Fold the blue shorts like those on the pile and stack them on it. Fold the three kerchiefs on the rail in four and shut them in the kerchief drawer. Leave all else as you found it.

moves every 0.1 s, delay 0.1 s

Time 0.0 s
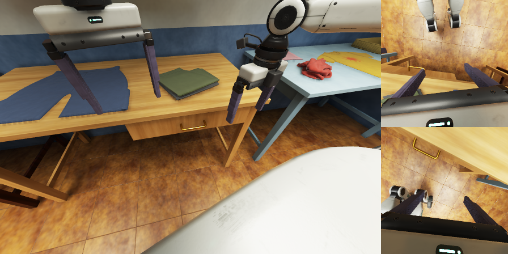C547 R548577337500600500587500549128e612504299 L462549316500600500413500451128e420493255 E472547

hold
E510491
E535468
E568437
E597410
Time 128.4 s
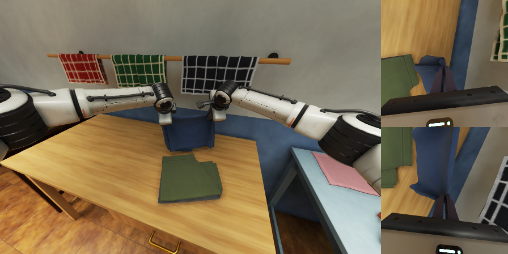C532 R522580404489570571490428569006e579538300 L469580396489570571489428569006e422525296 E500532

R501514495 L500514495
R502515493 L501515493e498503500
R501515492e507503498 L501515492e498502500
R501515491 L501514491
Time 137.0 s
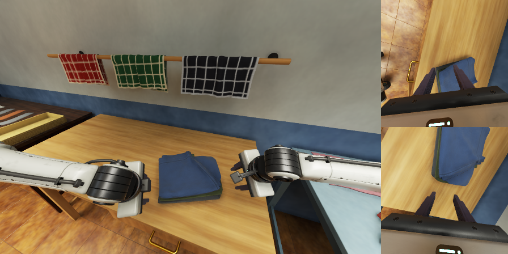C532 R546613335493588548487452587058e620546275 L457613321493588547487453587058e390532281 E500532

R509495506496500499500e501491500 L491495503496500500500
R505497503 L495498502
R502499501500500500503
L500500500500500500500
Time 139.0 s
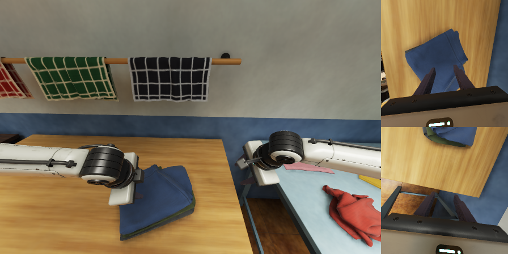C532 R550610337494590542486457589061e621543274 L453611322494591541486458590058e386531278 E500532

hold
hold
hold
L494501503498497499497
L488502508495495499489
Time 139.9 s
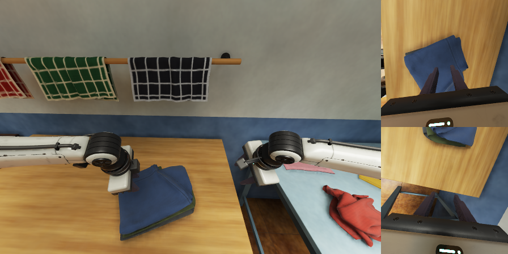C532 R550610337494590542486457589061e621543274 L445612327492595530474469591038e384531276 E500532

L489510526490491497500
L493512529491494497496
L496516531492497497500
L499519531493499497496
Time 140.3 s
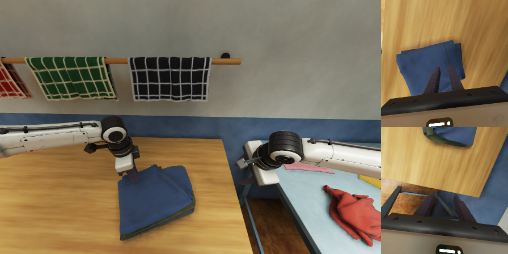C532 R550610337494590542486457589061e621543274 L440617339494599513461486591027e389534281 E500532

L502520531494500497500e527511520
L504520530495500498500
L504516525497500498500
L503512517498500499500
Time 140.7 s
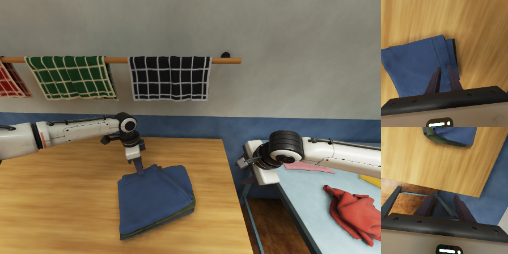C532 R550610337494590542486457589061e621543274 L441625352499600502459498591023e401539290 E500532

L501506509
L501502503500500500500
hold
hold
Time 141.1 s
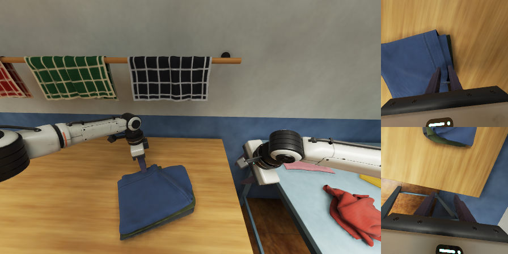C532 R550610337494590542486457589061e621543274 L441628357500600500460500591023e406543293 E500532

L500502500
L501505500
L502509499
L504511499
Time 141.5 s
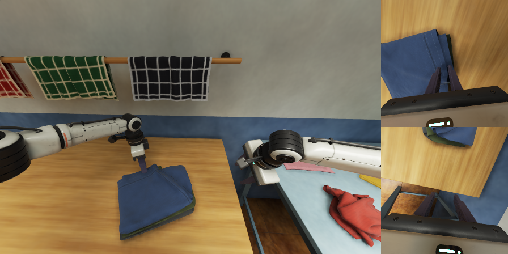C532 R550610337494590542486457589061e621543274 L442629356500600500460500591023e407543293 E500532

L506512500501500500500
L507510501
L509507502
L511503504500500500497
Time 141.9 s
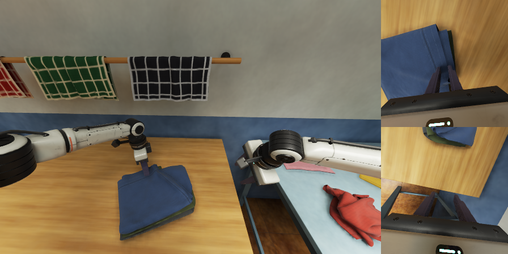C532 R550610337494590542486457589061e621543274 L444634356500600500460500591023e408546293 E500532

L513501505
L513501505
L513501505500500500509
L512501506
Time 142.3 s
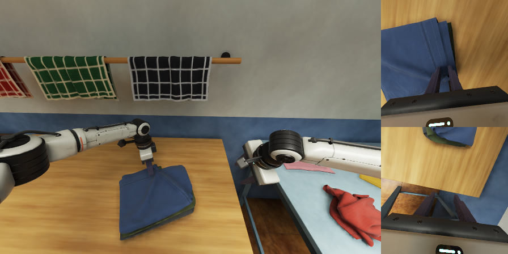C532 R550610337494590542486457589061e621543274 L449635358500600500460500591023e413547295 E500532

L512501506
L512502505
L512502505
L512503506
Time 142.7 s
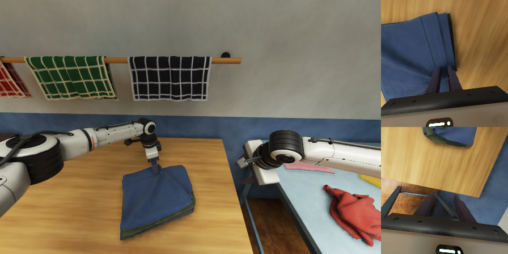C532 R550610337494590542486457589061e621543274 L455635361500600500460500591022e419549297 E500532

L513504506
L512504505e516500503
L512504505
L513504506
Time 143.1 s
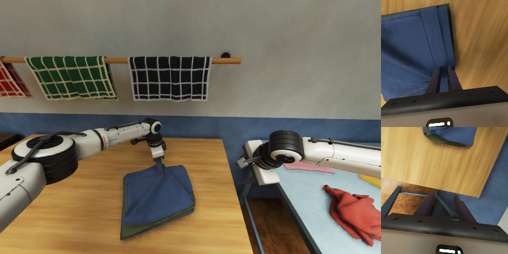C532 R550610337494590542486457589061e621543275 L459636363500600500460500591022e426550299 E500532

L514504505
L515503504
L514500503
L512497502501499500500
